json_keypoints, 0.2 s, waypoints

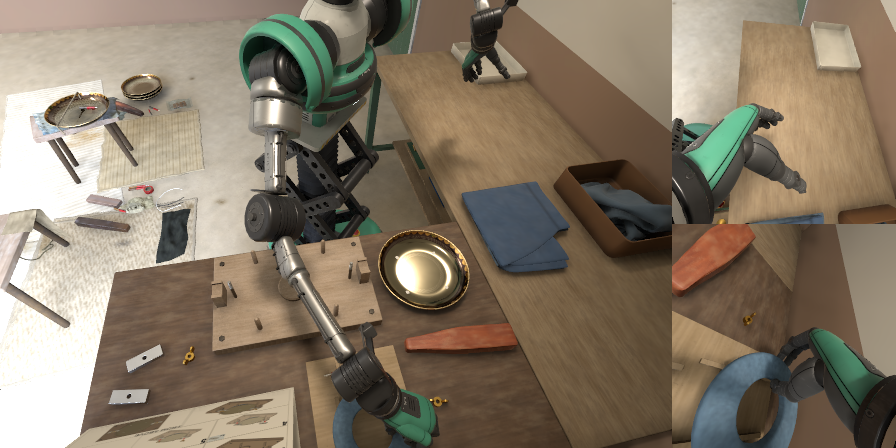R 556 -589 61, 14 -28 -95, 89 46 -1, 29, tips 16 23 125, 23 67 125, 7 66 125, -10 41 57, -21 40 53. L 364 374 247, 62 29 -73, 74 -52 43, 96, tips 15 12 123, 21 -106 124, 4 -106 125, -13 -107 122, -28 -104 102. Base. Camera 472 -731 796, -30 52 -80, 85 52 2
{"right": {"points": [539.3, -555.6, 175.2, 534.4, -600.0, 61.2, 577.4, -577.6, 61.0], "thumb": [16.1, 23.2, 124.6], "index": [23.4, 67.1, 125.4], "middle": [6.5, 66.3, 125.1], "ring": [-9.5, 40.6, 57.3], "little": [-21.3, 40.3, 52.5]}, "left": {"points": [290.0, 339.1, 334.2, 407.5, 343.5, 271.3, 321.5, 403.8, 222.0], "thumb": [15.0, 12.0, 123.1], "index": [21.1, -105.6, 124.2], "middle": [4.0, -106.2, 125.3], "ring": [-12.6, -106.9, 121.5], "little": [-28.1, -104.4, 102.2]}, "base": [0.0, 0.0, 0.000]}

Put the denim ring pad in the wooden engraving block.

{"right": {"points": [534.1, -552.4, 178.7, 535.9, -593.4, 64.7, 565.6, -577.7, 64.5], "thumb": [16.0, 46.2, 118.6], "index": [21.9, 55.6, 122.4], "middle": [6.0, 56.4, 121.2], "ring": [-10.1, 41.3, 56.5], "little": [-21.1, 40.8, 51.9]}, "left": {"points": [290.0, 339.3, 334.2, 407.4, 343.6, 271.4, 321.4, 403.9, 222.0]}, "base": [0.1, 0.0, 0.000]}
